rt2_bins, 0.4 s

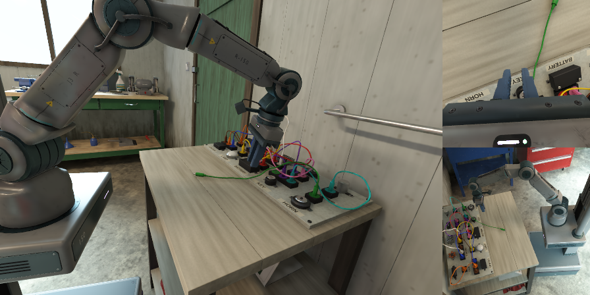R 618 -23 107, -15 18 -97, 0 98 18, 18. Base. Camera 386 -521 318, 24 92 -31, 97 -23 7

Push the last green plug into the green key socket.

0 99 158 122 123 180 101 214 128 128 128
